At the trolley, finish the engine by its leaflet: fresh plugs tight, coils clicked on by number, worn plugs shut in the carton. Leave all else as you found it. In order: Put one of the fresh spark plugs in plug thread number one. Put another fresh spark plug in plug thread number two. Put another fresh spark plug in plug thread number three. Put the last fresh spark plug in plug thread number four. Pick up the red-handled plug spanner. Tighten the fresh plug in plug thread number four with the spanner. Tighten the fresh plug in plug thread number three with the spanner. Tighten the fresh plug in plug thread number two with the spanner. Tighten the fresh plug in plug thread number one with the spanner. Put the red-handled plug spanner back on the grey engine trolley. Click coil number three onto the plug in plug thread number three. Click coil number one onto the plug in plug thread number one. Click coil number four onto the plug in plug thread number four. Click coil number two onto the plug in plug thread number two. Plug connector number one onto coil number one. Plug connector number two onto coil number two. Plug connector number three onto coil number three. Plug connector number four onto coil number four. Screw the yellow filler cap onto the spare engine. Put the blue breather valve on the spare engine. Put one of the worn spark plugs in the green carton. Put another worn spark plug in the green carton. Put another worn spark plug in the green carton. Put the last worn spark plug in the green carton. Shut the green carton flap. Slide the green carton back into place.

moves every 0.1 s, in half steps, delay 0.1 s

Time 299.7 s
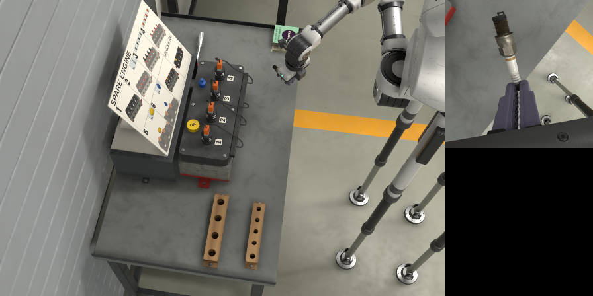C561 R559887537499599515578491562004e631805576

R526504577504564507500e557502496
R527504579505562509500e562530501
R527502579505562509500e557538501
R525502575505562509500e548522497
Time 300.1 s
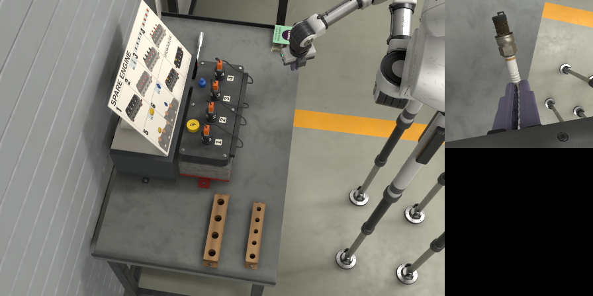C561 R564888556501599517599496515004e646809576

R522502566507552508500
R517502552506540506500
R509500529502524504500
hold
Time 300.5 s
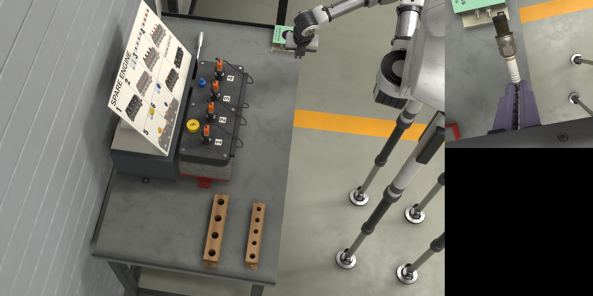C561 R568888566503598519599500486004e652810575

hold
hold
hold
R484508509486500503500
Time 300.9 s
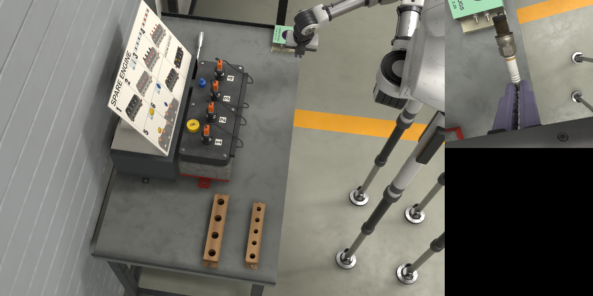C561 R568888566503598519599500485004e652810575

R468518517469498505500
R452528526452498508500
R444530530443498508500
R437530532440500507500
